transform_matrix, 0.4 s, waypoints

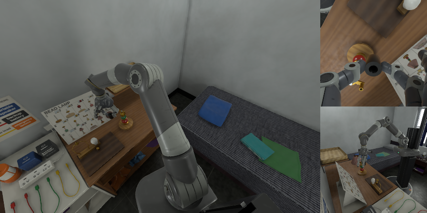R 670 213 976, 1 0 -100, 53 85 0, 26, tips 0 -26 175, 30 95 176, 0 23 177, -30 95 176. Base. Camera 12 122 1649, 62 -29 -73, -43 -90 0
matrix: -0.850 0.527 0.005 0.670 0.527 0.850 0.003 0.213 -0.003 0.005 -1.000 0.976; gripper: 0.026; thumb: 0.000 -0.026 0.175; index: 0.030 0.095 0.176; middle: 0.000 0.023 0.177; ring: -0.030 0.095 0.176
base: 0.000 0.000 0.000

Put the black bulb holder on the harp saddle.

matrix: -0.982 0.190 0.003 0.694 0.190 0.982 0.003 0.173 -0.003 0.003 -1.000 1.016; gripper: 0.011; thumb: 0.000 -0.007 0.169; middle: 0.000 -0.005 0.166
